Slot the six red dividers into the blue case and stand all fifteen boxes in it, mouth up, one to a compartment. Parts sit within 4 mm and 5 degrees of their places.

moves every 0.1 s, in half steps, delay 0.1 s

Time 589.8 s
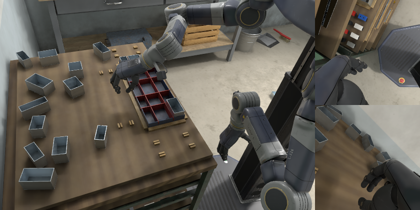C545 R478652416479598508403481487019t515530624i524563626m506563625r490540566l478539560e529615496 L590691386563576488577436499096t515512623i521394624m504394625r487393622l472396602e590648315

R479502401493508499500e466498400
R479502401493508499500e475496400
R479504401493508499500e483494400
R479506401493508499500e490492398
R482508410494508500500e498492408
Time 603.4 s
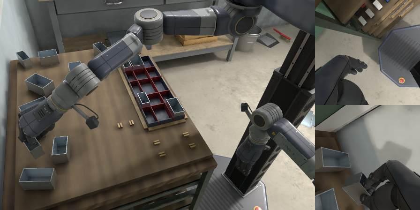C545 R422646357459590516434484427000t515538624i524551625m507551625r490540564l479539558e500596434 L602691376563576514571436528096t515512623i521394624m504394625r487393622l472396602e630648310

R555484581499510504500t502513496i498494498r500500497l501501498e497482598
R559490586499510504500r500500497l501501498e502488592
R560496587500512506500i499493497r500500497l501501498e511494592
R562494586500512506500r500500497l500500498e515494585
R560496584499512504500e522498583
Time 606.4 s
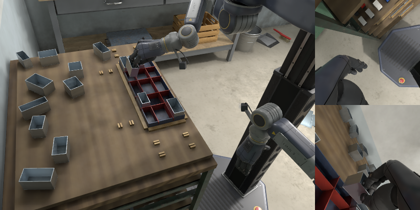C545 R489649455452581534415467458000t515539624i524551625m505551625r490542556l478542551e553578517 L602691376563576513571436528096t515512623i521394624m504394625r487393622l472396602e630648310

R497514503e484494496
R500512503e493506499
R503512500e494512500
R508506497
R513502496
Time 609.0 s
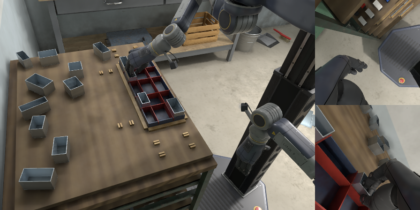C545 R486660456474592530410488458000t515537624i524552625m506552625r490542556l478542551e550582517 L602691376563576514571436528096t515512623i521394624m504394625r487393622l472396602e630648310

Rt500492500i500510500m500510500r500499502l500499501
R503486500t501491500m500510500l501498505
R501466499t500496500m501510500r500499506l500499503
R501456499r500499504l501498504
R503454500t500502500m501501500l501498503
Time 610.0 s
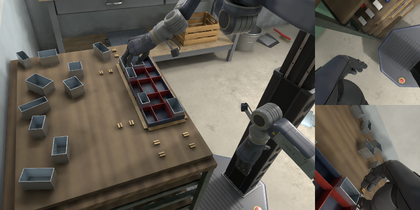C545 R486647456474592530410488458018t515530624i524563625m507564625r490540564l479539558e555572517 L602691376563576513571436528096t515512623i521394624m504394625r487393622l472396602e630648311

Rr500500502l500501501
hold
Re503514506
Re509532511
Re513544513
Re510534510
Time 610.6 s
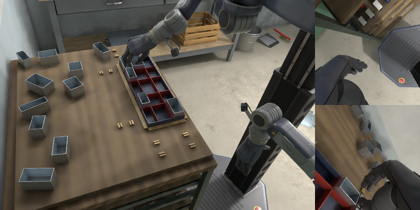C545 R486647456474592530410488458018t515530624i524563625m507564625r490540566l479539560e556576518 L602691376563576514571436528096t515512623i521394624m504394625r487393622l472396602e630648310

hold
hold
hold
hold
B500500506
B500500521
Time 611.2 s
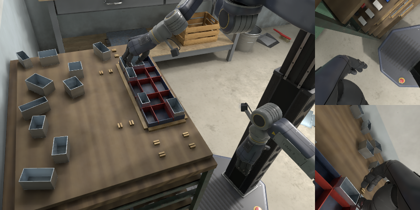C545 R486647456474592530410488458018t515530624i524563625m507564625r490540566l479539560e558580519 L602691376563576513571436528096t515512623i521394624m504394625r487393622l472396602e630648310

B499500538
B499499550
B499499552
B499500545
B499500529
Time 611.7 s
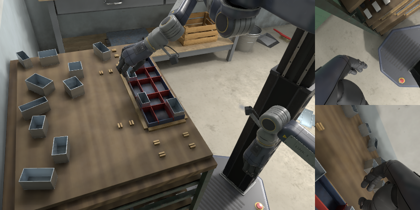C545 R481647436469592526417488445018t515530624i524563625m507564625r490540566l479539560e543580509 L608691374560576522567436538096t515512623i521394624m504394625r487393622l472396602e645648313

hold
hold
hold
hold
hold
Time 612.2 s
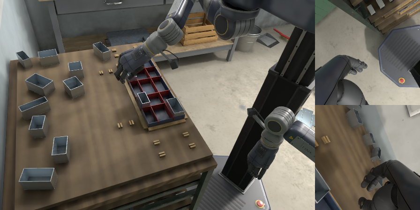C545 R481647430468592525420488441018t515530624i524563625m507564625r490540566l479539560e539580506 L610691374559576525565436542096t515512623i521394624m504394625r487393622l472396602e650648315

hold
B499498507
B497494523
B494490540
B493487551
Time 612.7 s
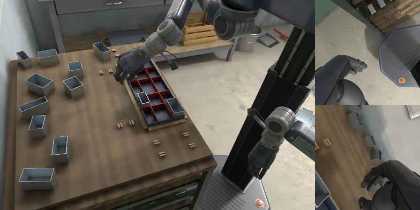C545 R480647426467592524422488439018t515530624i524563625m507564625r490540566l479539560e536580504 L611691374558576527563436544096t515512623i521394624m504394625r487393622l472396602e652648317

B493486552
B494488545
B496492529
hold
hold
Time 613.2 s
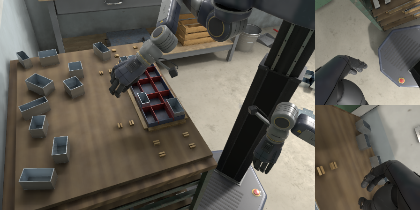C545 R477647410464592518433488426018t515530624i524563625m507564625r490540566l479539560e519580496 L615691381553576537555436554096t515512623i521394624m504394625r487393622l472396602e666648331

hold
hold
hold
hold
B503505493
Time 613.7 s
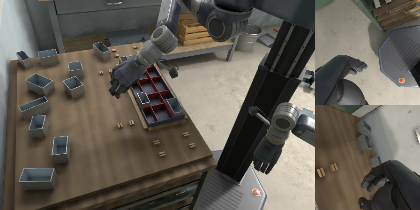C545 R477647410464592518433488426018t515530624i524563625m507564625r490540566l479539560e519580496 L615691380553576537555436554096t515512623i521394624m504394625r487393622l472396602e666648331

B510517479
B518531463
B523540453
B523542451
B520536457
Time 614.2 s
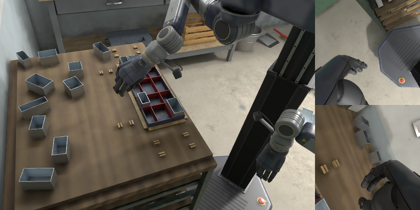C545 R483647412466592521426488433018t515530624i524563625m507564625r490540566l479539560e532580493 L617691369556577531560436548096t515512623i521394624m504394625r487393622l472396602e663647313

B513523471
B505508488
hold
hold
hold
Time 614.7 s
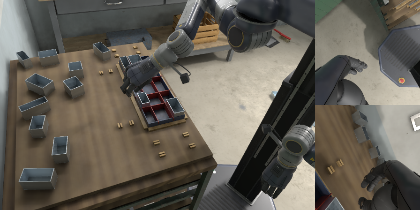C545 R487647412468592524421488440018t515530624i524563625m507564625r490540566l479539560e546580489 L617691357559576526564436542096t515512623i521394624m504394625r487393622l472396602e657648299

hold
hold
hold
hold
hold
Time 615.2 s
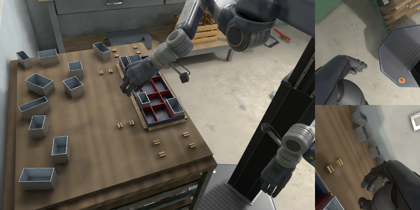C545 R487647412468592524421488440018t515530624i524563625m507564625r490540566l479539560e545580489 L617691357559576526564436542096t515512623i521394624m504394625r487393622l472396602e658648299

hold
B499499500
B497491500
B493482500
B491478501
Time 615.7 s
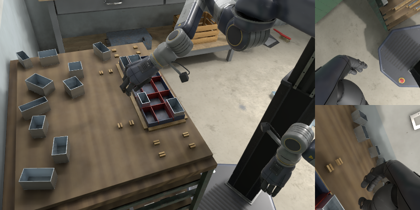C545 R487647413468591525421488440018t515530624i524563625m507564625r490540566l479539560e544580490 L617691358559576526564436542096t515512623i521394624m504394625r487393622l472396602e657648301

B493485501
hold
hold
hold
hold
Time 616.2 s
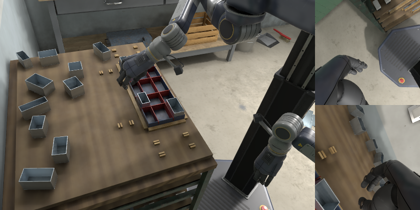C545 R484647421468592524421488440018t515530624i524563625m507564625r490540566l479539560e541580497 L614691366559577526564436542096t515512623i521394624m504394625r487393622l472396602e655648307

hold
hold
hold
hold
hold
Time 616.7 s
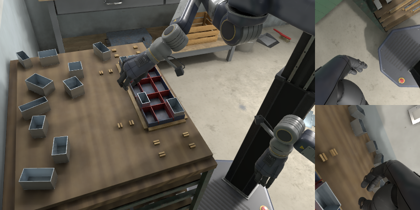C545 R484647420468592524421488440018t515530624i524563625m507564625r490540566l479539560e542580497 L614691366559576526564436542096t515512623i521394624m504394625r487393622l472396602e655648307

R486498469496506499500
R467500440493512496500
R457502421491514494500e397530433
R452502411490516496500e400528422
R452502409489518497500e410528417
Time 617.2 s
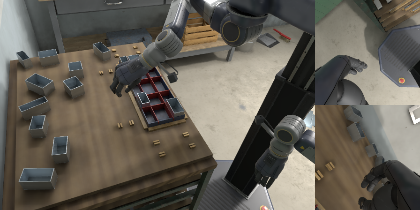C545 R478648409472593522416488447018t515530624i524563625m507564625r490540566l479539560e527585488 L614691365559576526564436542096t515512623i521394624m504394625r487393622l472396602e655648307

R454502410489518497500e424526414
R452502411489516497500e435526409
R452504411489516497500e445526407
R452502411487516499500e455522409
R452504411487516499500e464522408
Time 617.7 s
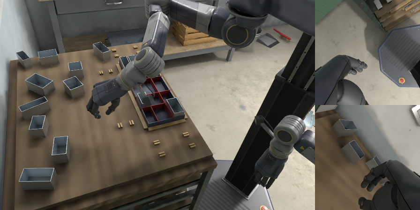C545 R464649383479596516408486463018t515530624i524563625m507564625r490540566l479539560e506592463 L614691365559576526564436542096t515512623i521394624m504394625r487393622l472396602e655648307

R452506411489516500500e471522407
R452506411489516500500e478522405
R452506411487516502500e485520404
R452508411487516502500e492514402
R452510411487518502500e499512395
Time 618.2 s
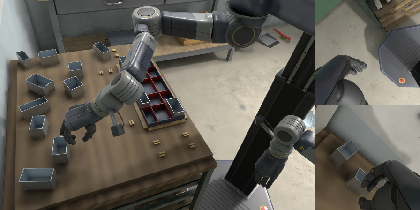C545 R450651358483598508403485480018t515530624i524563625m507564625r490540566l479539560e498598437 L614691365559576526564436542096t515512623i521394624m504394625r487393622l472396602e655648307

R452510414487516502500e506512394
R460510427489514503500e513512409
R468510444490510504500e515510425
R483504469494506503500
hold
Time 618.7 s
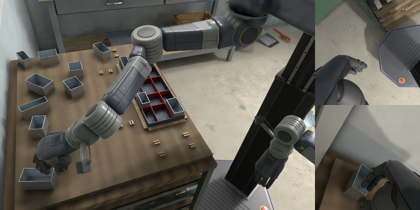C545 R438655336483599501402483495018t515530624i524563625m507564625r490540566l479539560e500600412 L614691365559576526564436542096t515512623i521394624m504394625r487393622l472396602e655648307

R500496503
hold
hold
hold
R501498501
R499496501
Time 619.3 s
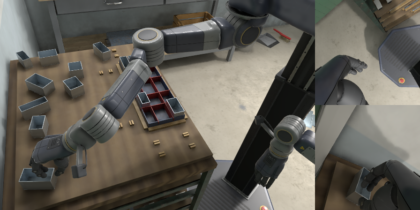C545 R437655335483598500402483496018t515530624i524563625m507564625r490540566l479539560e501601410 L614691365559576526564436542096t515512623i521394624m504394625r487393622l472396602e655648307

hold
hold
hold
R504508504t500504500i500496500m500496500
R504518507497500500500
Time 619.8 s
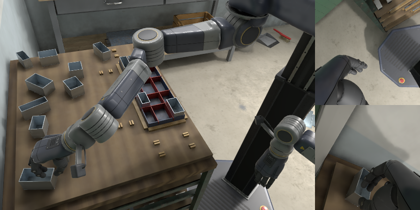C545 R437655335483598500402483496018t515531624i524563625m507564625r490540566l479539560e501600410 L614691365559576526564436542096t515512623i521394624m504394625r487393622l472396602e655648307

R503522506i500496500m500496500
R501522504t500503500i500495500m500496500
R503516503t500503500m500496500
R503508500t500503500i500495500m500496500
Rt500503500i500495500m500496500
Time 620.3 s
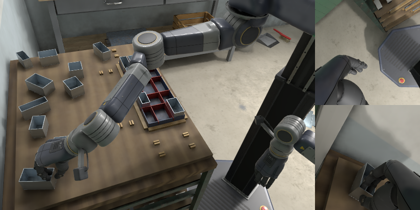C545 R437661336483599499402483496005t515536624i524556625m507557625r490540566l479539560e501604411 L614691365559576526564436542096t515512623i521394624m504394625r487393622l472396602e655648307

R501496501t500504500i500495500m500496500
R503476503m500495500
R503456503t500501500i499499500m499500500
R501448501t500506498i499497499m499498499r500500499l500500499
R506448506t501511495i498494497m499496497r500500497l500500497e494472506
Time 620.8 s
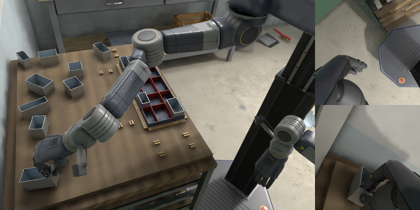C545 R437655336483598499402483497001t515537625i524552626m506554626r490540566l479539560e501602411 L614691365559576526564436542096t515512623i521394624m504394625r487393622l472396602e655648307

R524454532503510503500t502514494i498493496m500493496l501500497e490472521
R542460563503522506500t502512495i498494497r500500497e489480545
R553468583503528506500t502513496i498493498r500500497l501501498e491486555
R559474591504530504500l501500498e493490555
R560482593504530504500r500500497l500500498e496496550
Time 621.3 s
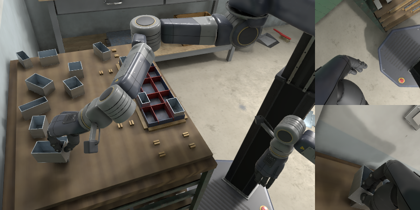C545 R446644350479598504403479512000t515540623i523552626m507553625r490540562l479540556e498596421 L614691365559576526564436542096t515512623i521394624m504394625r487393622l472396602e655648307

R560486593506530506500r500500497l500500498e499498547
R560490593507530504500e500498542
R560494593507530504500r500501497l500501498e502502541
R560496593506530503500e503492540
R559500591506530503500e502466535 Le500500500
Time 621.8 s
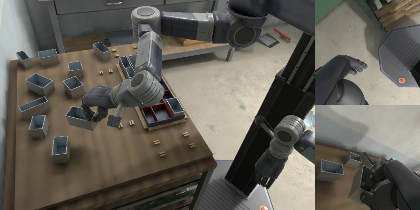C545 R462641376477596514411473537000t515540624i523551626m507553625r491540558l479540553e498595435 L614691365559576526564436542096t515512623i521394624m504394625r487393622l472396602e655648307

R552504582506526503500r499501499l500501499e503454525
R542508563507522501500e502460516 Le499504501
R524504535e501476507
R510502513501506499500r500502499l500500499e500494503
hold
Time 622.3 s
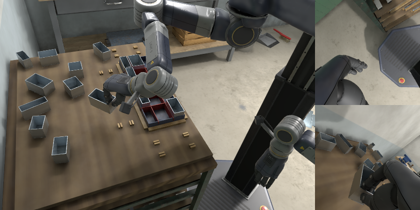C545 R472642392478595522420470551000t515540624i523551626m507553625r490542557l478542552e499586443 L614691365559576526564436542096t515512623i521394624m504394625r487393622l472396602e655648307

hold
hold
hold
hold
R503498500
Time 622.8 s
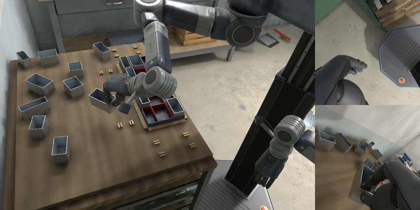C545 R473643392479595522420470552000t515540624i523551626m507553625r490543556l478541551e499586442 L614691365559576526564436542096t515512623i521394624m504394625r487393622l472396602e655647307

hold
hold
B499496495
R503498500 B495486481
B490475464
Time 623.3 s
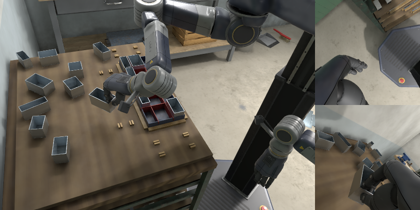C545 R472643393479595523420470552000t515540624i523551626m507553625r490543556l478541551e499586444 L614691365559576526564436542096t515512623i521394624m504394625r487393622l472396602e654647307

B487468455
B488469458
B492478471
hold
hold
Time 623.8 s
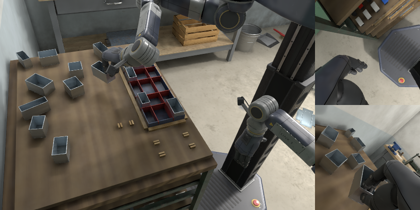C545 R465643433483596524429471564000t515540624i523551626m507553625r490543556l478541551e500586475 L602690385562576516570436533096t515512623i521394624m504394625r487393622l472396602e634647318

hold
hold
hold
hold
hold
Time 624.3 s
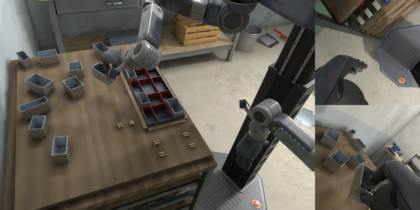C545 R467643429483595525428470563000t515540624i523551626m507553625r490543556l478541551e500586474 L603691381562576517570436533096t515512623i521394624m504394625r487393622l472396602e635647318

hold
hold
hold
L501498501
R503500503e499498499 L503492503e500494500
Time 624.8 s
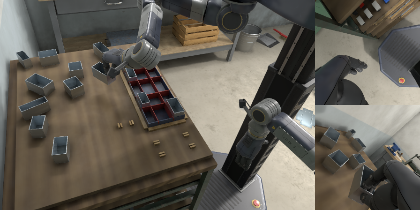C545 R467643429483595525428470563000t515540624i523551626m507553625r490543556l478541551e500586475 L603691382562576517570436533096t515512623i521394624m504394625r487393622l472396602e634647318

Re499494499 L501484501e500484500
Re499490496 L503478500e500476500
Rt501512496e499488496 L503472500e500470500
Re497486494 L503468500e500466500
Re499484493 L503466500e500464500
